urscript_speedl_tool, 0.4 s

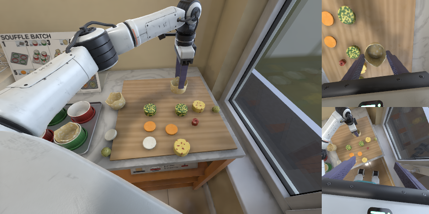R 163 -70 151, 14 94 31, 91 0 -42, 128. L 86 346 478, 0 100 1, -9 -1 100, 72. Head 25 48. Camera 465, 0 74 67, 100 0 0

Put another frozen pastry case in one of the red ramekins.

speedl(in_tool([0.000, 0.000, 0.000, 0.00, 0.00, 0.00]), a=5) # right
rq_move(0) # right
speedl(in_tool([0.155, -0.052, -0.090, 0.00, 0.00, 0.00]), a=5) # left
rq_move(122) # left
set_head([0.00, 0.00])
